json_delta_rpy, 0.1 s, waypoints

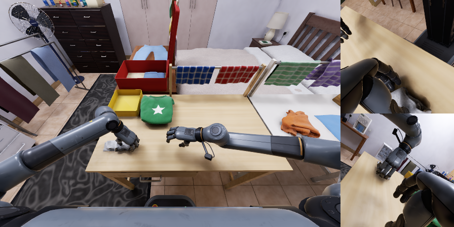R 396 -26 851, 10 35 -93, 29 88 37, 49, tips 16 14 123, 27 80 125, 6 80 125, -16 80 121. L 398 236 805, 2 31 -95, 23 92 30, 46, tips 17 -16 124, 26 -78 125, 6 -78 125, -15 -77 121. Base. Head 0 50. Camera 126 -1 1400, 64 0 -77, 0 -100 0

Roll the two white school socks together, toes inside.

{"right": {"position": {"x": 0.4, "y": 1.2, "z": -0.4}, "rotation": {"roll": -0.2, "pitch": 0.2, "yaw": -0.8}, "thumb": {"thumb_x": 0.1, "thumb_y": 0.6, "thumb_z": 0.0}, "index": {"index_x": -0.2, "index_y": -1.1, "index_z": 0.0}, "middle": {"middle_x": 0.0, "middle_y": -0.3, "middle_z": 0.0}, "ring": {"ring_x": 0.2, "ring_y": -0.4, "ring_z": 0.0}}, "left": {"position": {"x": 0.8, "y": 3.3, "z": -2.0}, "rotation": {"roll": 0.9, "pitch": -0.4, "yaw": 1.0}, "grip": 0.35, "thumb": {"thumb_x": 1.0, "thumb_y": -11.6, "thumb_z": -1.8}, "index": {"index_x": -0.9, "index_y": 6.3, "index_z": -1.0}, "middle": {"middle_x": 0.0, "middle_y": 3.3, "middle_z": -0.7}, "ring": {"ring_x": 0.8, "ring_y": 3.5, "ring_z": 0.0}}, "base": {"forward": 0.0, "left": 0.3, "turn_left": 0.0}}
